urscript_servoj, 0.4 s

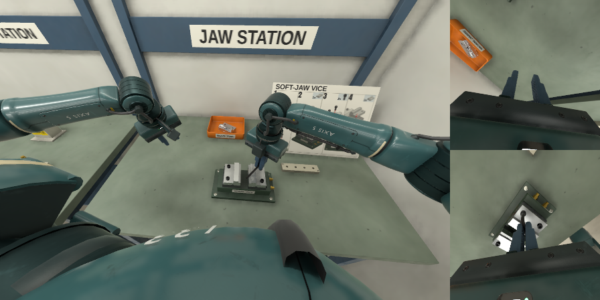R joints 83 10 -87 87 -97 91 100, 441 27 124, 0 1 -100, -39 -92 0, 5. L joints 81 80 -80 130 -111 83 -75, 405 338 174, 36 11 -93, -77 59 -23, 29. Torso joints 392. Base. Head 20 46. Camera 105 28 521, 65 24 -72, 35 -94 0
servoj([1.4416, 0.1708, -1.5188, 1.5232, -1.6938, 1.5899, 1.7452]) # right
rq_move(244) # right
servoj([1.4060, 1.4017, -1.3930, 2.2705, -1.9323, 1.4470, -1.3014]) # left
rq_move(187) # left
set_torso([0.392])
set_base([0.000, 0.000, 0.0000])
set_head([0.3531, 0.8028])

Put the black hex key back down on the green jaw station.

servoj([1.4698, 0.1948, -1.4816, 1.5627, -1.6728, 1.5975, 1.7573]) # right
rq_move(255) # right
servoj([1.4027, 1.3589, -1.3415, 2.2481, -1.7778, 1.4128, -0.9880]) # left
rq_move(185) # left
set_base([0.000, 0.000, 0.0001])
